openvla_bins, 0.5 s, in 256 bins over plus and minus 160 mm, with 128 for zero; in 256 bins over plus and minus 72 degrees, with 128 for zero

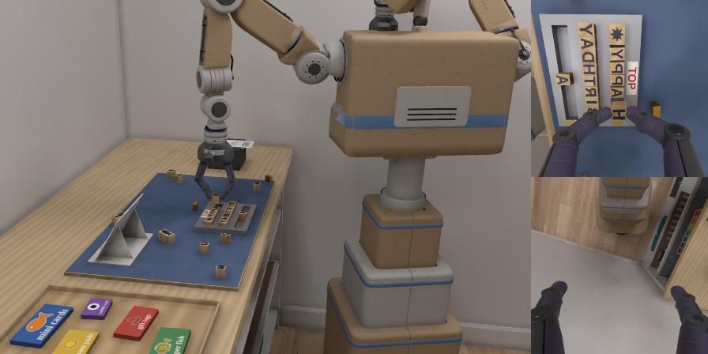R 370 -365 1812, -2 94 35, -99 3 -12, 126, tips 0 -74 146, 0 74 147. L -131 44 1489, -3 94 35, -100 -6 8, 15, tips 0 16 146, 0 -16 147. Base. Camera 629, 2 -94 -35

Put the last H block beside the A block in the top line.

128 128 128 128 128 128 255 128 128 128 128 128 128 130 130 128 129 131 129 1 128 128 128 128 128 128 128 128 128
